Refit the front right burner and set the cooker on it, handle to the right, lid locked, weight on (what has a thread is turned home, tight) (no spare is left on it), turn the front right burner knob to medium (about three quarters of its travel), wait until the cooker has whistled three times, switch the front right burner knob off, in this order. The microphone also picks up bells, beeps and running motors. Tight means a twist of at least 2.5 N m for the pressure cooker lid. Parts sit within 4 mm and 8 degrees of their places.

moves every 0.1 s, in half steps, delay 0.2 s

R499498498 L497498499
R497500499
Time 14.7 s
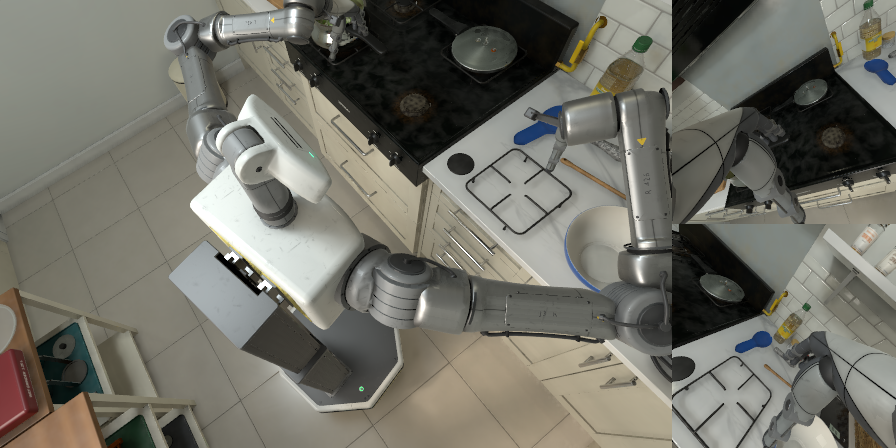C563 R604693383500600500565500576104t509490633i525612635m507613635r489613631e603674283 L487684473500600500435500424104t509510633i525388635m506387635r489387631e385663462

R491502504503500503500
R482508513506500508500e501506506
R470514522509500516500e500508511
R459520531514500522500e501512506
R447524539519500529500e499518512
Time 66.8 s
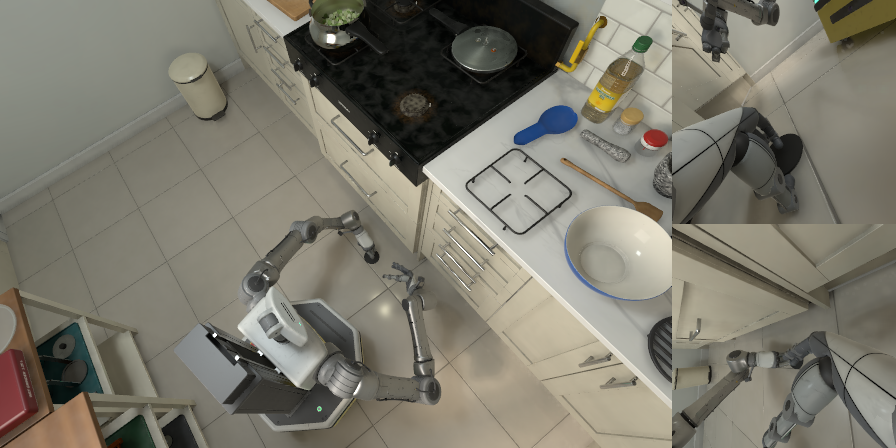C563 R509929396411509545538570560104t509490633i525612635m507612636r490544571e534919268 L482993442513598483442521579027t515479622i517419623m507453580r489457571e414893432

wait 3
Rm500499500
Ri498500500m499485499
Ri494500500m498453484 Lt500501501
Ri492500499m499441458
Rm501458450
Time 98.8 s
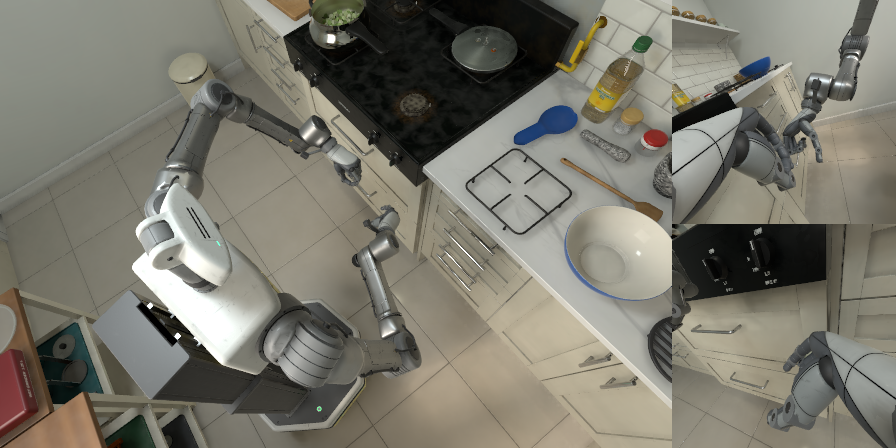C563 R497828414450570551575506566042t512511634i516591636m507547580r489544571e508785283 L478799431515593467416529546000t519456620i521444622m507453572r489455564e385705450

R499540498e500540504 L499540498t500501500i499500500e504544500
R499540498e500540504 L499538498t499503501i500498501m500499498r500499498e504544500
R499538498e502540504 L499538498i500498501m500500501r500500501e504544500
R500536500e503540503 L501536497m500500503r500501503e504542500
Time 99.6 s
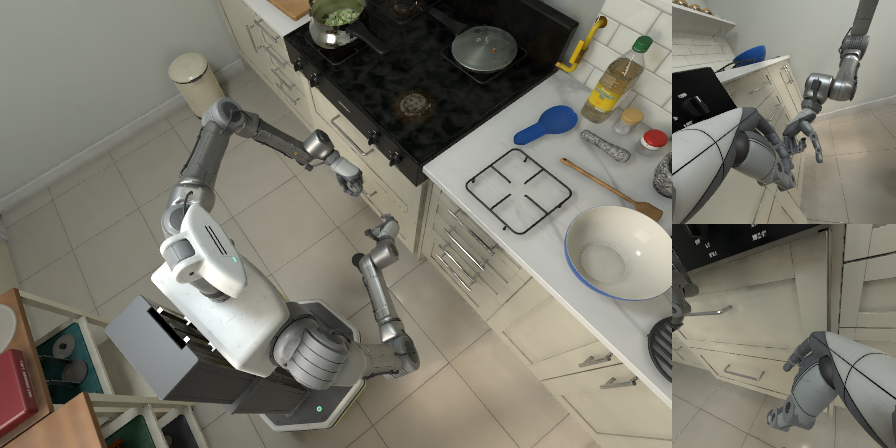C563 R497846415450570551575506566042t512511634i516591636m507547580r489544571e508803284 L478817431515593467416529546000t519456621i521444622m507453572r489455564e385723450

R499540498e500540504 L499540498t500499500i499501500m500500497e504544498
R499536498e502538504 L499536498t499502501i499498501m500500497r500499498e504542498
R499534498e503538503 L499534498i499498501m500499500r500500501e504540500
R502538499e502540504 L499538498t500501500m500500502r500501502e504542500
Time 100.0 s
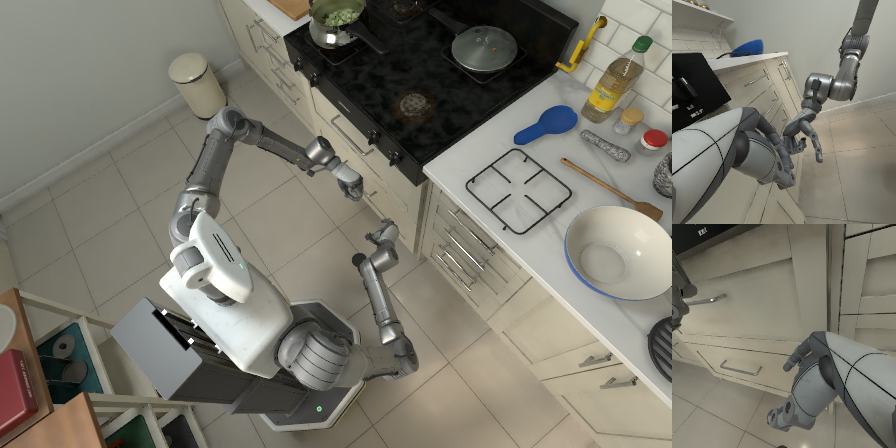C563 R497855415450570551575506566042t512511634i516591636m507547580r489544571e508812284 L478826431515593467416529546000t519457621i520443623m507452569r489454561e385732450

R502540499e502542504 L501540497t501496498i501504497m500500504r500502503e504544500
R499540498e502542504 L501540497t502490496i502510494m500500502r500501502e504546498
R499538498e501542502 L499538498t502488495i502512493m500500499r500500499e502544499
R499540498e501542502 L499540498t501492497i501507496m500500497r500499497e504544498
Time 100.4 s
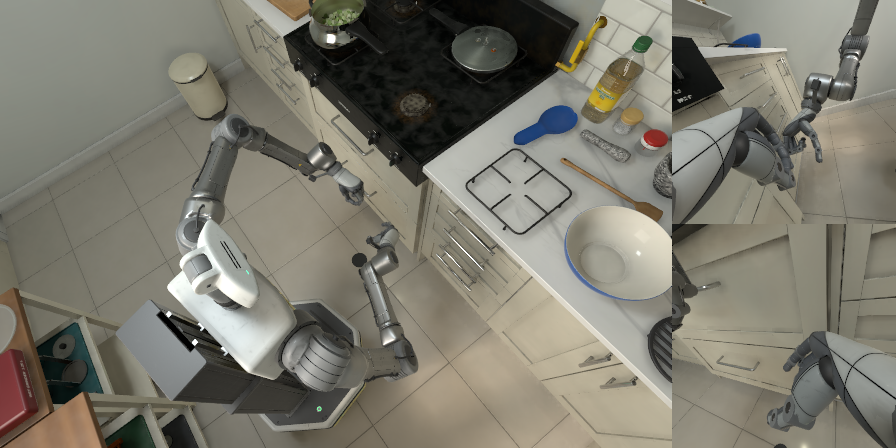C563 R497865415450570551575505566042t512511634i516591636m507547580r489544571e508821284 L478836431515593467416529546000t519455620i521444621m507452572r489455564e386741450

R499542498e502542504 L499540498t500499500i500501500m500500497e504546500
R500542500e500542504 L499542498t499503501i499497501m500499497r500499498e504546498
R500540500e502540504 L499540498m500500501r500500501e504544498
R499540498e501540502 L499540498m500500503r500501503e504544500
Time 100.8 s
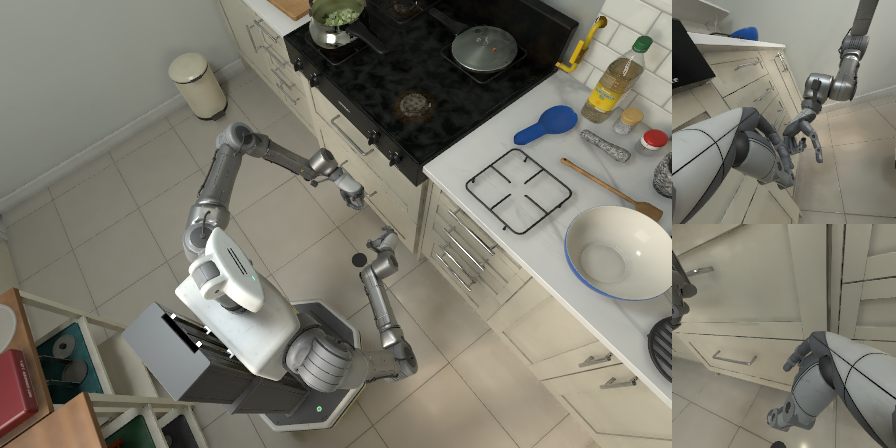C563 R497873415450570551575505566042t512511634i516591636m507547580r489544571e508831284 L478844431515593467416529546000t519456621i521443622m507452568r489454561e385750450

R501538497e501540502 L499538498t501495498i501505497m500501504e504544500
R499536498e501540502 L499538498t502489495i502511494m500500502e504542498
R499534498e503538503 L499532498t502487495i502512494m500500499r500499499e503540501
R499528498e505538502 L501526497t501494498i501506497m500500497r500499497e502534499
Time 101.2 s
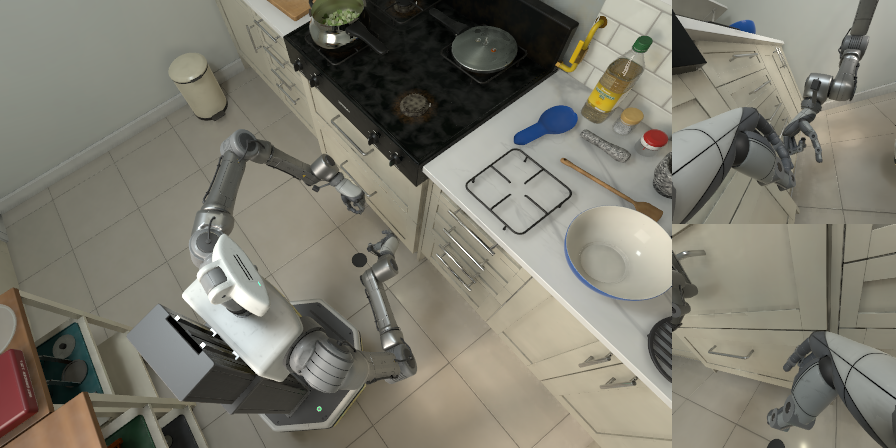C563 R497882414450570551575506566042t512511634i516591636m507547580r489544571e508840284 L478853431515593467416529546000t519455620i521444621m507452572r489455563e385759450

R500520500e505528502 L501520497t500500501i499500501m500500497e503526501
R502512499e503516503 L499512498t499503501i498498501m500499498r500499498e504518500
Re501506502 L500504500i499498501m500500501r500500501
R499502498 Lm500500503r500501503
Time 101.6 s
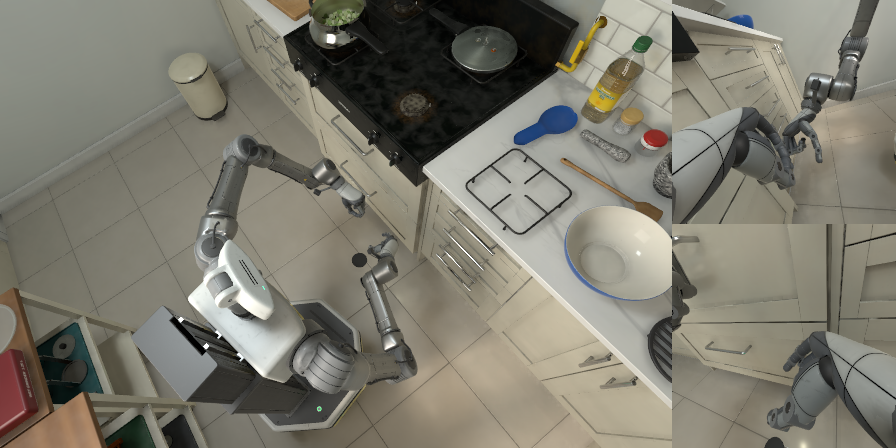C563 R497887415450570551575505566042t512511634i516591636m507547580r489544571e509846284 L478858431515593467416529546000t518457621i520442623m507452568r489454560e385764450

Lt501494498i501506497m500501504r500501504
Lt502488495i502512493m500500501r500501501
L499500498t503487495i502512493m500500499r500500499
Lt501495498i500505497m500500497r500499497
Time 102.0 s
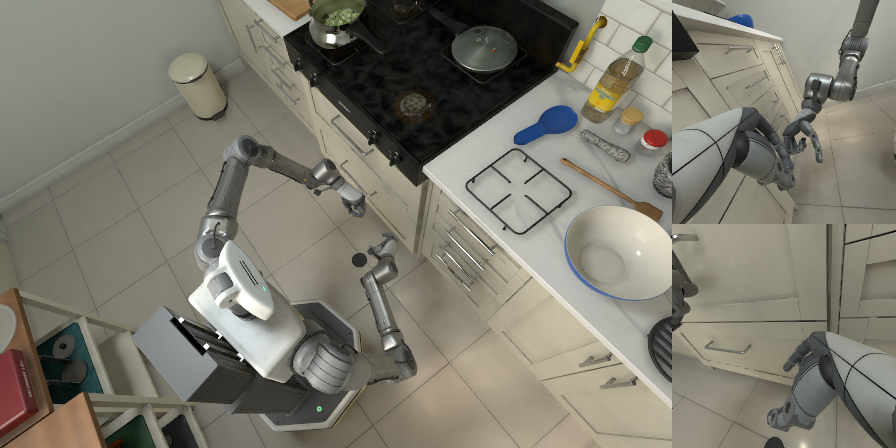C563 R497887415450570551575505566042t512511634i516591636m507547580r489544571e509846284 L478858431515593467416529546000t519455620i522445621m507452571r489455563e385764450

R499500498 L499500498t500502501i499499501m500500497r500499497
R499506498e501506502 L499506498t499503501i500498501m500499498e504510500
R500514500e502514504 L499514498i500498501m500500501r500500501e504518500
R500520500e502522504 L499520498m500500503r500501503e504526500
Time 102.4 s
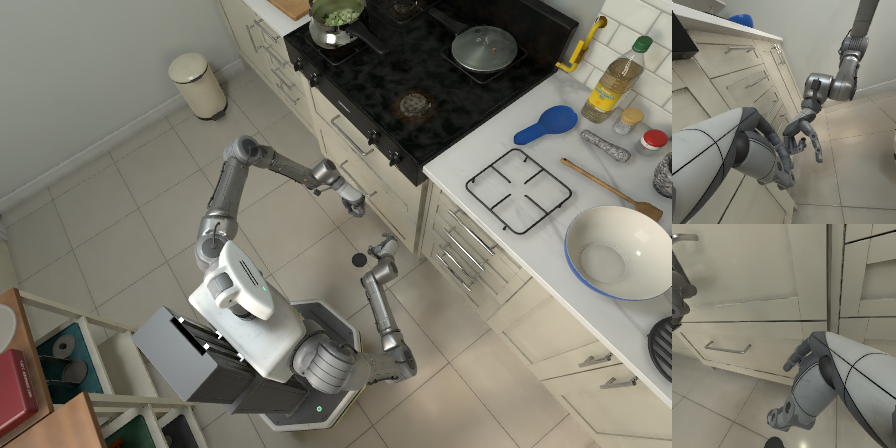C563 R497888414450570551575505566042t512511634i516591636m507547580r489544571e509847284 L478858431515593467416529546000t518457621i520443623m507452568r489454560e385765450

R499524498e501528502 L502524499t501494498i501506497m500501504r500501504e504530498
R501532497e501534502 L500532500t503488495i502512493m500500502r500500501e504538500
R502540499e501538502 L499540498t503487495i502512493m500500499r500499499e504544498
R500546500e499542503 L499546498t501495498i499505497m500500497r500499497e504548498
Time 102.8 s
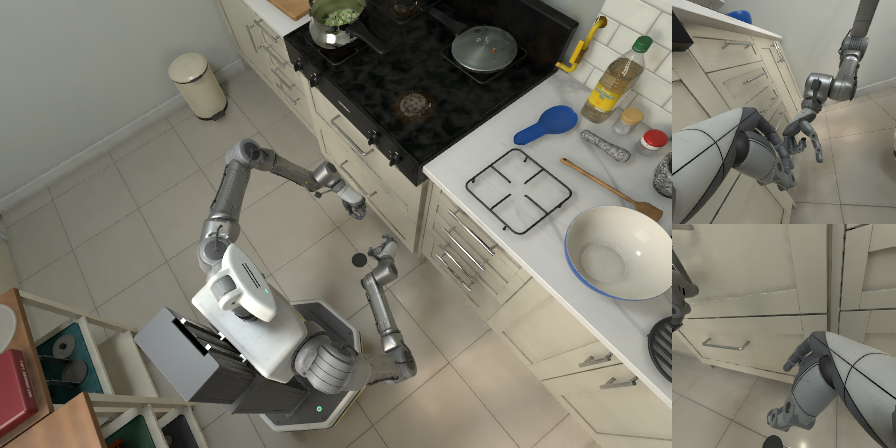C563 R497894414450570551575505566042t512511634i516591636m507547580r489544571e509853284 L478865431515593467416529546000t519456621i523445622m507453572r489455564e385771450

R499550498e495544502 L499550498t500501501i497498501m500500497e505552498
R499546498e496542502 L499546498t499503501i500497501m500499498e504550498
R500540500e499540503 L499540498m500500501r500501501e504544498
R500536500e501540502 L499536498t500501500m500500503r500501503e504542500
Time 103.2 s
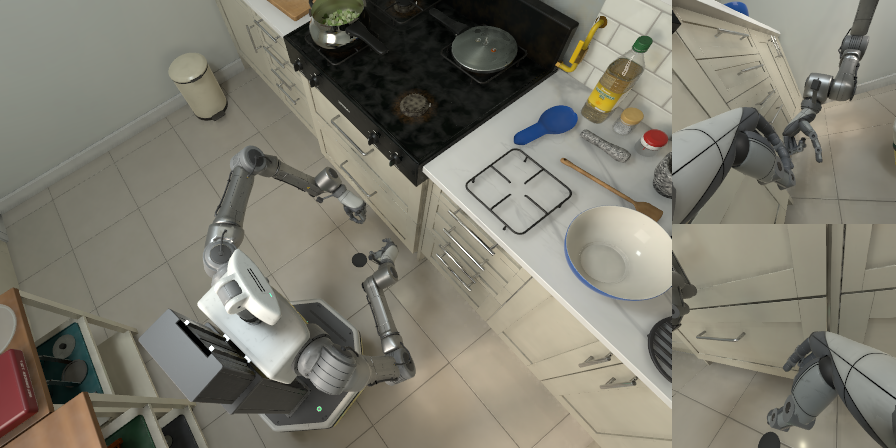C563 R497906414450570551575505566042t512511634i516591636m507547580r489544571e508862284 L478876431515593467416529546000t518457621i520442623m507452568r489454561e385781450

R499538498e501540502 L499536498t501494498i501506497m500501504r500501503e504542498
R499538498e501540502 L500538500t502488495i502512494m500500501r500500501e504544498
R500540500e499540503 L500540500t502487495i502513493m500499499r500499499e504546498
R500538500e499540503 L501538497t501493497i501507496m500500497r500499497e504544498
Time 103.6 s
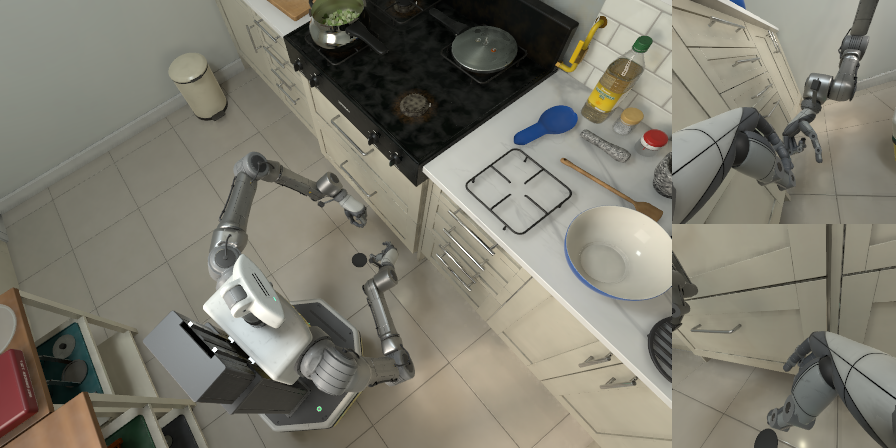C563 R497913414450570551575505566042t512511634i516591636m507547580r489544571e508871284 L478884431515593467416529546000t519455621i521444622m507453572r489455564e385790450

R499536498e501540502 L499536498t500499500i500501500m500500497e504540500
R499538498e501540502 L499540498t499503501i499498501m500499497r500499498e504542500
R500540500e501540502 L500540500i499498501m500500501r500500501e504544498
R500538500e502540504 L500538500m500500503r500501503e502544499
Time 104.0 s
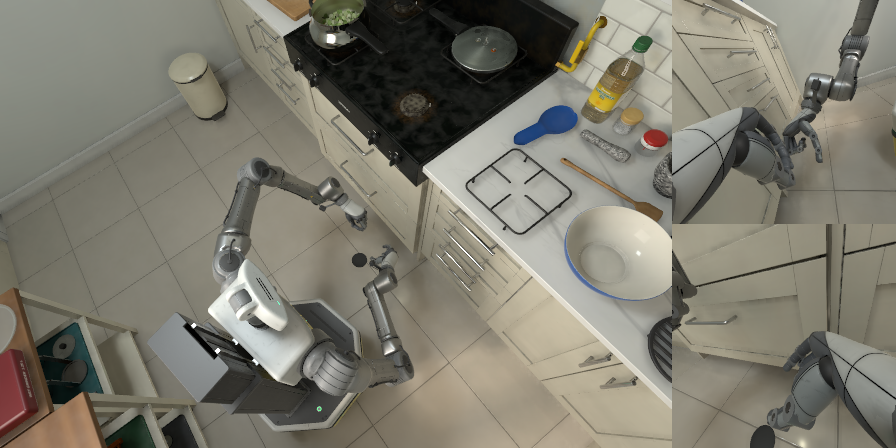C563 R497923414450570551575505566042t512511634i516591636m507547580r489544571e508880284 L478894431515593467416529546000t518457621i520443623m507451568r489453561e386799450

R500540500e501540502 L499538498t501495498i501504498m500501504e502544499
R499540498e499540503 L499540498t502489495i502510494m500500502e504544498
R499538498e498540501 L499538498t503487495i502512493m500500499r500500499e504542500
R500536500e501540502 L500536500t501494498i500506497m500500497r500499497e504542498
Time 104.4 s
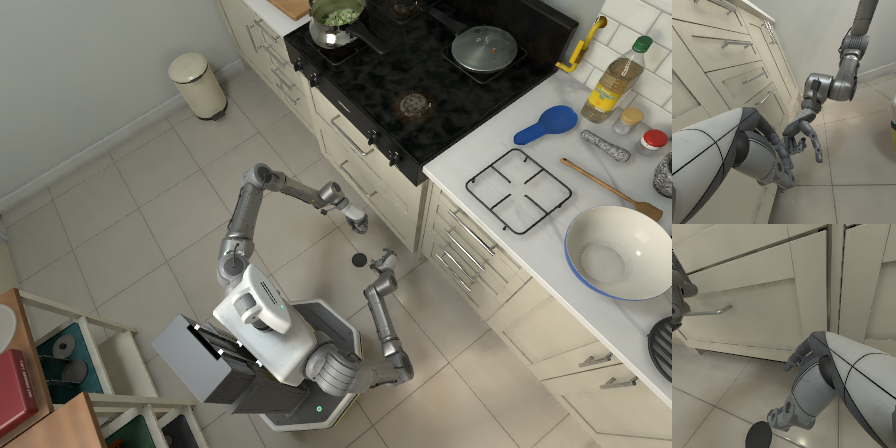C563 R497931414450570551575506566042t512511634i516591636m507547580r489544571e508888284 L478902431515593467416529546000t519456620i521444622m507452572r489455564e386808450

R500538500e501540502 L500538500t500501500i499500500m500500497e502542499
R500538500e501540502 L499538498t499503501i500498501m500499498e502542499
R499536498e501540502 L499536498m500500501r500501501e502542499
R500540500e501540502 L500540500m500500503r500501503e504544498
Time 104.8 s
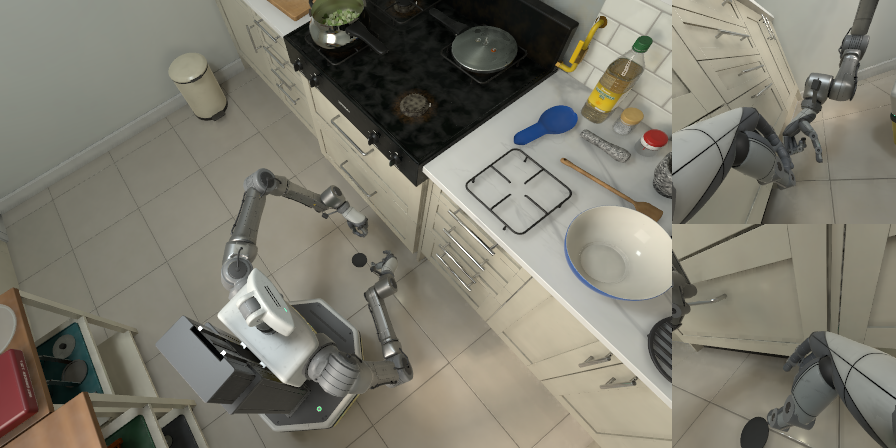C563 R497940414450570551575505566042t512511634i516591636m507547580r489544571e508897284 L478911431515593467416529546000t519457621i520443622m507452569r489454561e386816450

R502540499e501540502 L502540499t501497499i501503499m500501504r500501504e504544500
R500540500e498542501 L501540497t502490496i502509495r500500502e504544498
R499538498e500542500 L499536498t503487495i503513493m500500499r500500499e502542499
R499538498e501542502 L500538500t502492497i501508496m500500497r500499497e502542499
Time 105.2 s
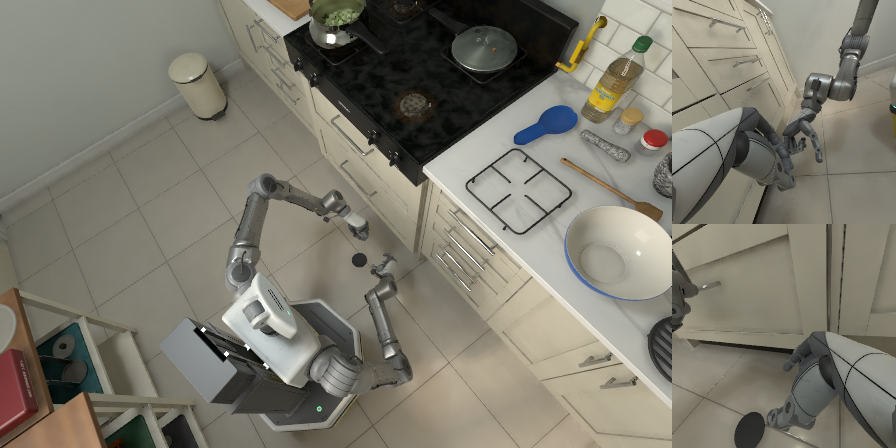C563 R497950414450570551575506566042t512511634i516591636m507547580r489544571e508906284 L478921431515593467416529546000t519455620i521444622m507453572r489455564e386826450

R500538500e501540502 L500540500t500499500i501501500e502544499
R500540500e501540502 L499540498t499502501i500497501m500500497r500499497e502544499
R500538500e501540502 L499538498m500499500r500500501e502542499
R500540500e500540500 L500538500m500500502r500501502e502542499
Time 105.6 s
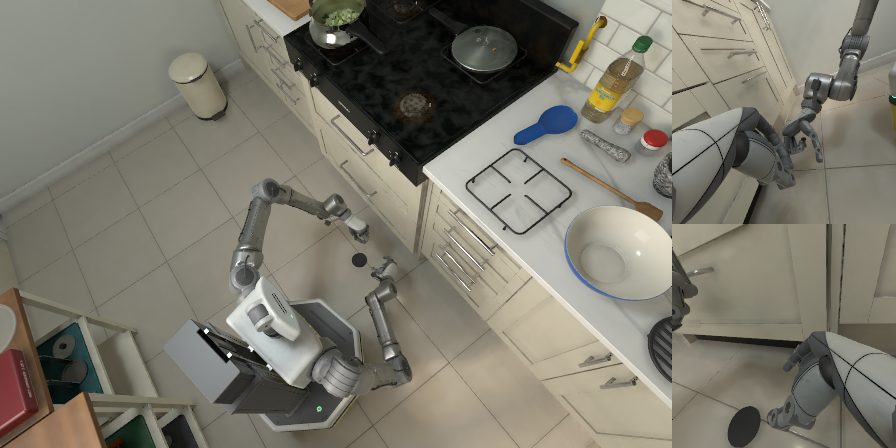C563 R497958414450570551575506566042t512511634i516591636m507547580r489544571e508915284 L478928431515593467416529546000t519456621i520443623m507453569r489454561e386835450

R500540500e498540501 L500540500t501496499i501505498m499500504r500501504e502544499
R500536500e500540500 L499536498t502490496i502511494m499500502r500501502e502542499
R500536500e501540502 L499536498t502487495i502513493m500500499r500500499e502540499
R500538500e500540500 L500538500t501493497i501507496m500500497r500499497e502542499
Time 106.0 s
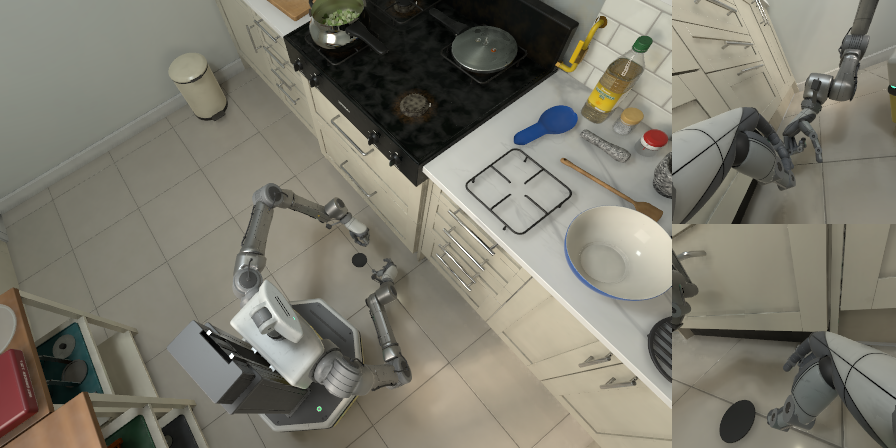C563 R497967415450570551575505566042t512511634i516591636m507547580r489544571e508924284 L478938431515593467416529546000t519455621i521444622m507452572r489455564e386843450

R499538498e500540500 L500538500t500500499i499500500m500500497e502544499
R499536498e502540499 L500536500t499503501i499498501m500499498r500499498e502540499
R500532500e504540500 L500532500m500500501r500500501e502536499
R500524500e505534502 L500524500t500501500m500500503r500501502e500532500
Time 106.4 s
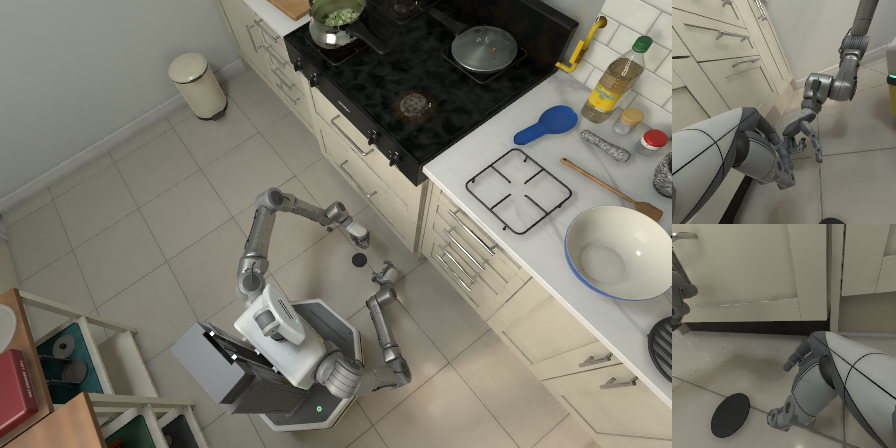C563 R497975414450570551575505566042t512511634i516591636m507547580r489544571e508933284 L478946431515593467416529546000t519457621i520443622m507452569r489454561e386852450

R502518499e503524501 L499516498t501493497i501506496m500501504r500501503e500524500
R500510500e501514502 L499510498t502487495i502511493m500500501r500500501
R500506500e500506500 Lt502487495i502511493m500500498r500499499
Re498500501 Lt501494498i501505497m500500497r500499497
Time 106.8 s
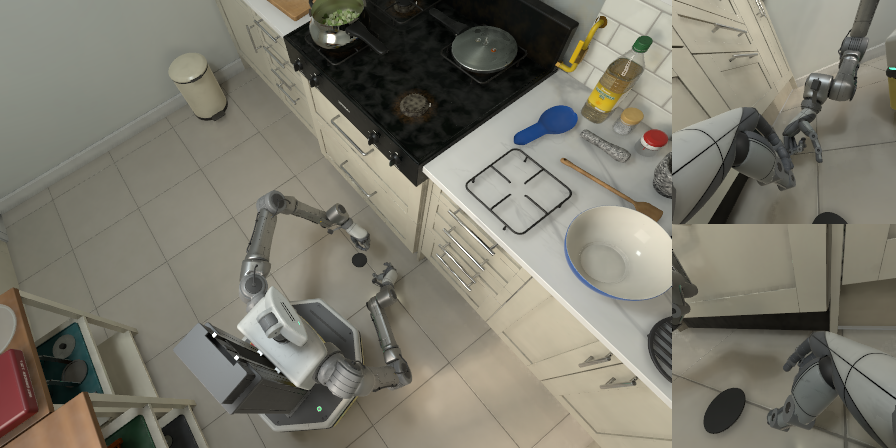C563 R497979414450570551575506566042t512511634i516591636m507547580r489544571e509938284 L478950431515593467416529546000t519455620i520444621m507453572r489455564e385857450

Lt500501500i500499500m500500497
L502500499t499503501i500497501m500499498
Lm500499501r500501501
L498502501m500500502r500501502
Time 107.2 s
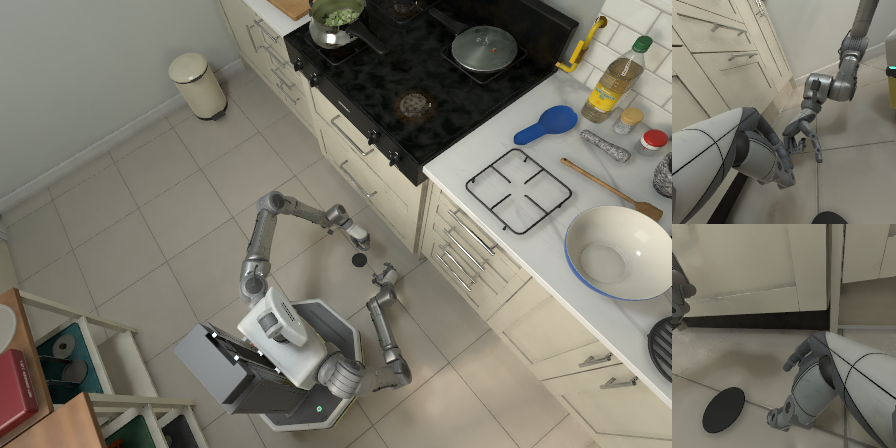C563 R497980414450570551575505566042t512511634i516591636m507547580r489544571e509938284 L478950431515593467416529546000t519456621i520442622m507452568r489454561e385857450

R487502501496500495500t500504500i500497500 L492520506504498500500t499503501i499497501m500501505r500501504
R476506504491500491500t501507500i500494500 L484544509508496499500t498509501i498491501m500501507r500501506
R468510508491502489500t501510500i500491500 L481558511508496499500t498513501i498487501m500501507r500501506
R468512506489502490500t501508500i500490500 L480560513510496498500m500499505r500501506
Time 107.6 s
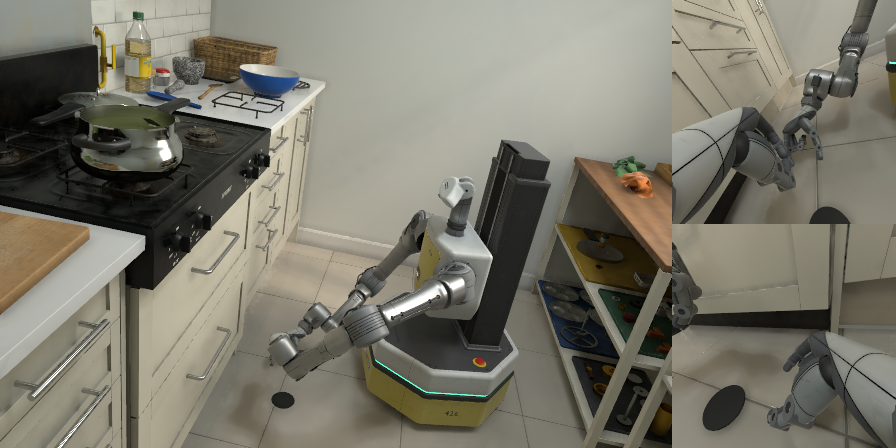C524 R500834674500573432400505506037t513514634i516588636m507547580r489544571e581793775 L501809648510594532528528408000t518461622i519437623m507453573r489455565e555714571

R520512471515500500500t501507500i500489500 L505560476496496509500m500500502r500501504
R518510471515500500500t501507500i500489500 L506560474494496509500m500500503
R514512471511500500500t501508500i500489500e492504471 L504560474494496509500
R508512475506500500500t501510500e493502474 L505560476494498510500
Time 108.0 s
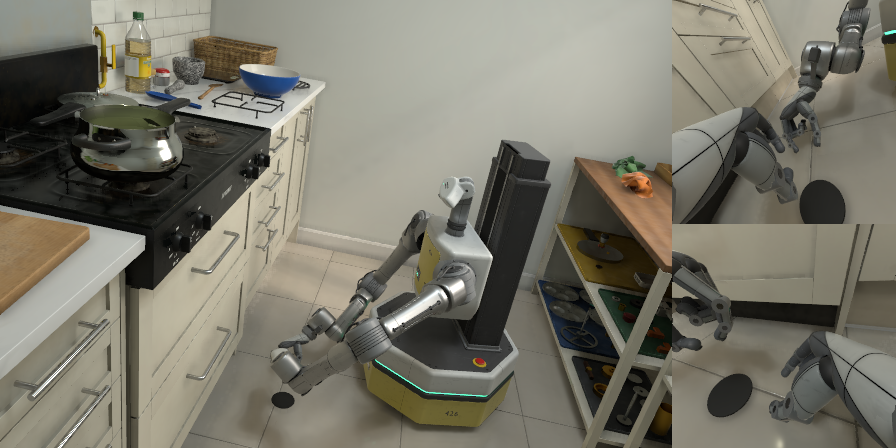C524 R505838667499581441400504507019t514525634i516573636m507547580r489544571e582795768 L502824642503596528529526408014t516471622i518427624m507453579r489457571e558724570

R502512477t500503499i500494498e497502475 L505562476494498510500i500501500
R500510478t501516496i503481494m500500498r500500498 L505560476494496509500t500499500
R499510480t500501500i500498500m500500501r500500501 L505556476494496509500
R500508483t500501501m500500501r500500501 L504550480494496509500i500501500
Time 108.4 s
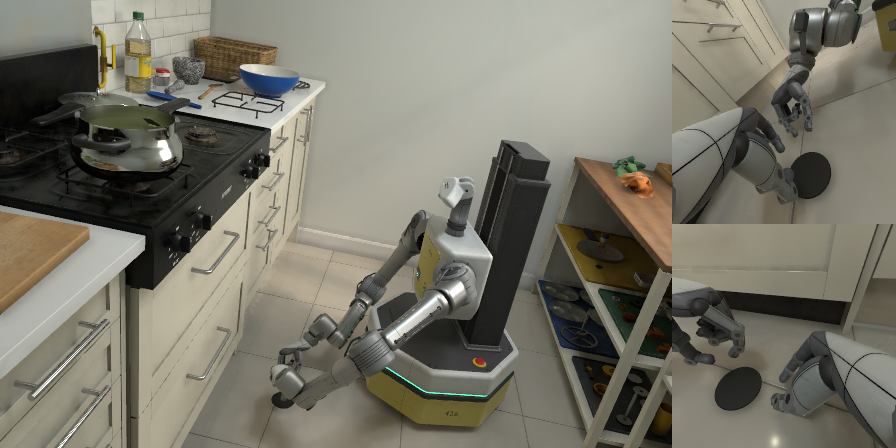C524 R505840663499582443400504507004t516534633i517562634m507547579r489544571e581795763 L502836637497597525530525408014t516471622i518428624m507453580r489457571e562734569

R500504489t500502500i500501501m500500501r500500501 L503530488
Rt500500501i500503501
R500498500
L500498500
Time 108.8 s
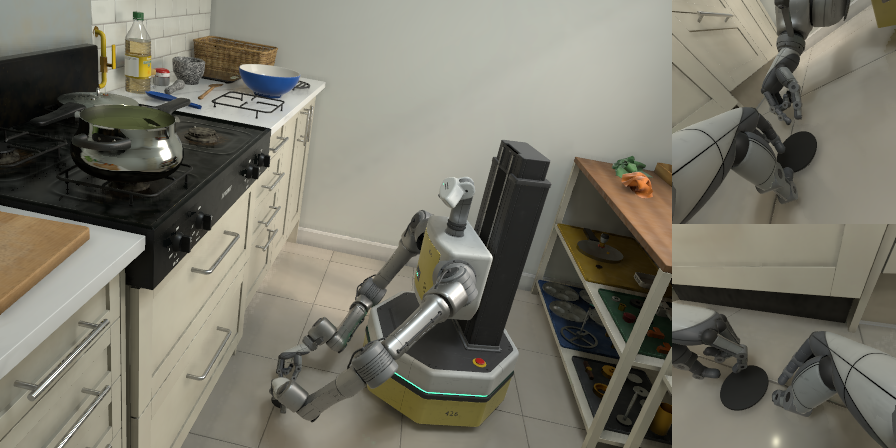C524 R505842660499582443400504507001t516538634i518561635m507547580r489544571e581795760 L503844634493597523530524408013t516470622i518428624m507453580r489457571e565740569

Rt500499500i499502500
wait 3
R500504494 L500506500
R500508489 L502516501
R501508487e492498488 L502516501
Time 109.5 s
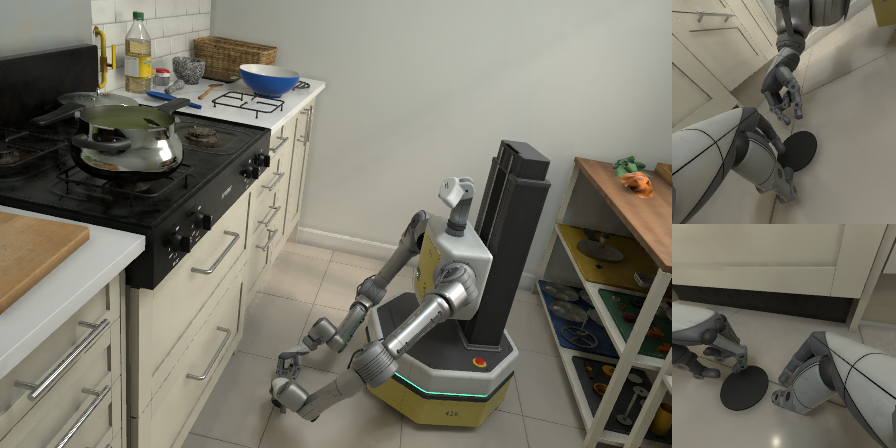C524 R505842660499582443400504507005t516535634i517565635m507547580r489544571e581795759 L503844634493597523530524408013t516470622i518428624m507453580r489457571e565741570

R501508487e486494492 L501512503
R499508487e486494492 L502506505
R499508487e486494492 L502502507
L502500507
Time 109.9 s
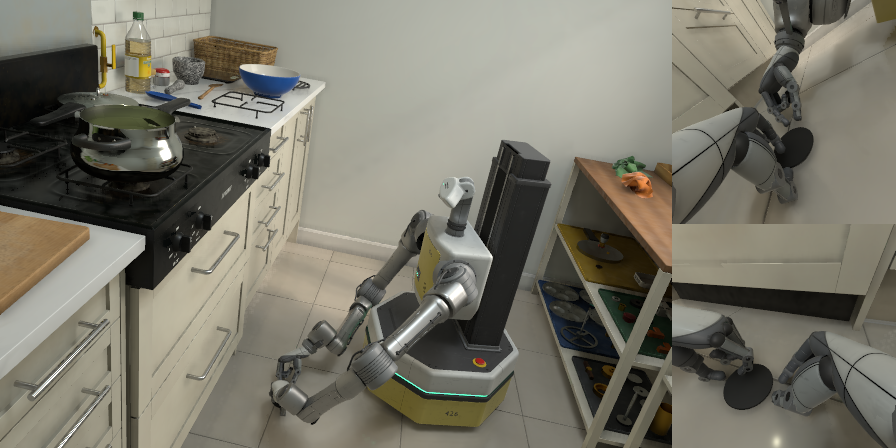C524 R505844657499582443400504507005t516535634i517565635m507547580r489544571e579795757 L503847634493597523530524408013t516470622i518428624m507453580r489457571e565743571

R501500498 L502500507
L501500509
L501500509
hold
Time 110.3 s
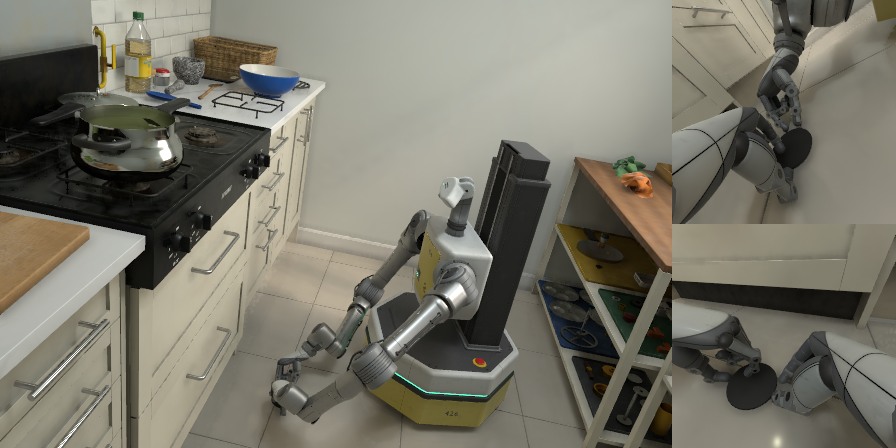C524 R505845656499582443400504507005t516535634i517565635m507547580r489544571e578794757 L503847636493597523530524408013t516470622i518428624m507453580r489457571e565744571

hold
hold
L501498503t500498500
L501496503
L499492502
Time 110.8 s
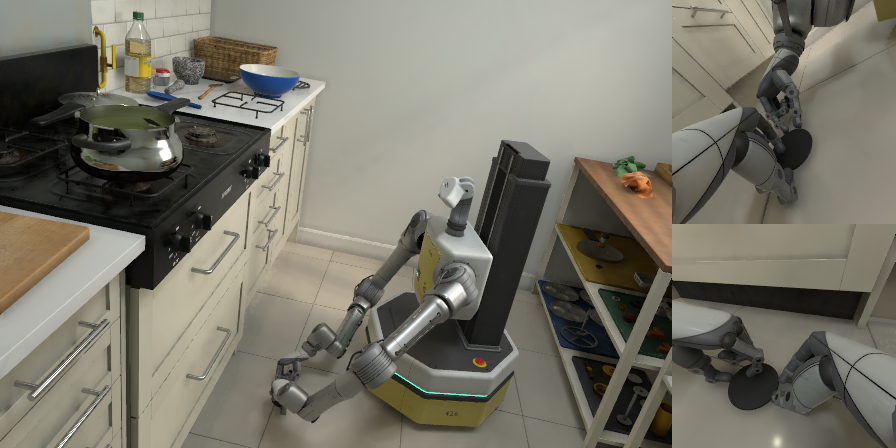C524 R505845656499582443400504507005t516535634i517565635m507547580r489544571e578794757 L503847637493597523530524408014t516471622i518428624m507453580r489457571e565744571

L499490502
L500490500t500497500
Ri500501500 L502490501
L501488503
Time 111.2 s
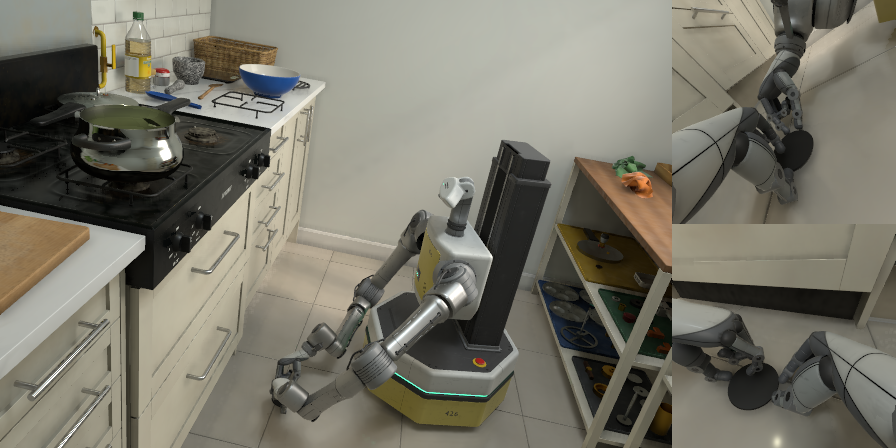C524 R505845656499582443400504507005t516535634i517565635m507547580r489544571e578794757 L503846637493597523530524408014t516471623i518428624m507453580r489457571e565743571

L499486504t501497499
L499484504
R501498498 L500482504
L500480504
